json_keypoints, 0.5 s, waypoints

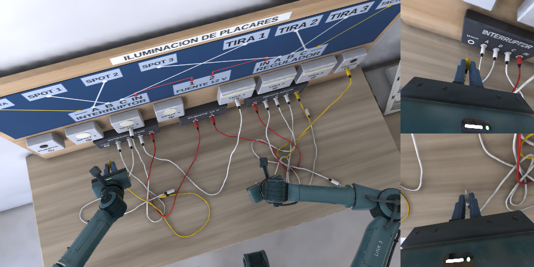R 430 -176 45, 20 2 -98, 17 -99 1, 11. L 623 285 88, 71 5 -70, 8 -100 0, 10. Base. Camera 334 63 1269, 26 -8 -96, -27 -96 0
{"right": {"points": [405.9, -178.9, 162.5, 427.0, -160.7, 44.8, 432.1, -191.0, 45.0]}, "left": {"points": [538.0, 278.5, 172.3, 624.4, 269.8, 88.0, 622.0, 300.1, 88.0]}, "base": [0.0, 0.0, 0.000]}

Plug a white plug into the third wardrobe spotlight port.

{"right": {"points": [425.2, -171.2, 143.3, 449.1, -162.3, 25.6, 449.1, -182.3, 25.8]}, "left": {"points": [562.7, 285.1, 153.9, 648.3, 273.8, 69.7, 647.9, 299.2, 69.7]}, "base": [0.1, 0.0, 0.000]}
